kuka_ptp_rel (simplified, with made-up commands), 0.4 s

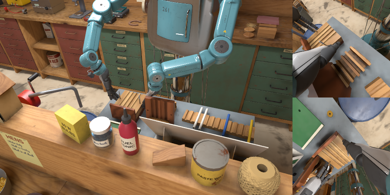R joints 73 17 -112 44 135 -67 86, 472 -71 143, -35 88 -32, -5 -36 -93, 28, tips 55 104 74, 26 142 98, 4 152 103. L joints 50 18 -70 70 62 -78 -31, 413 119 81, -21 46 -86, -13 86 49, 29, tips 56 -104 74, 26 -143 97, 4 -153 102. Torso joints 506. Base. Camera 1099 591 835, -59 -49 -64, -59 80 -6

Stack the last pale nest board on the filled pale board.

R: PTP_REL {A1 0.56, A2 1.72, A3 0.54, A4 0.05, A5 -0.22, A6 -1.53, A7 -0.98}
R: GRIP(24.6)
R: SET_middle({middle_x 0.3, middle_y 2.9, middle_z -2.0})
L: PTP_REL {A1 -0.37, A2 3.19, A3 0.58, A4 3.79, A5 0.54, A6 -0.91, A7 0.29}
L: GRIP(34.1)
L: SET_middle({middle_x -0.1, middle_y 0.9, middle_z 0.8})
